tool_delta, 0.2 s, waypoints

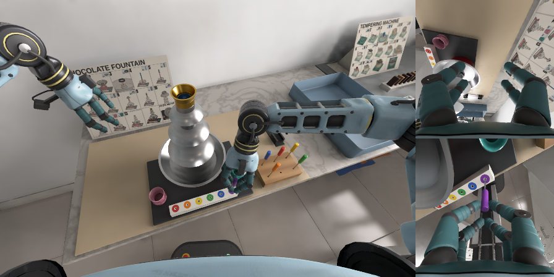R 82 483 182, -10 93 -36, 97 2 -23, 10, tips 18 -13 131, 19 13 130, -19 6 131, -19 -8 131. L -298 359 343, 23 97 12, -46 0 89, 65, tips 18 40 131, 19 -41 131, -19 -40 131, -19 40 131. Base. Head -3 54. Camera 638, 0 81 59, 100 0 0

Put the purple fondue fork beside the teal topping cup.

R499500498500500500510t500493499i500507500m500509500r500491500 L500500500500500500499t500500500i500500500m500500500r500500500 B500500500 E499500
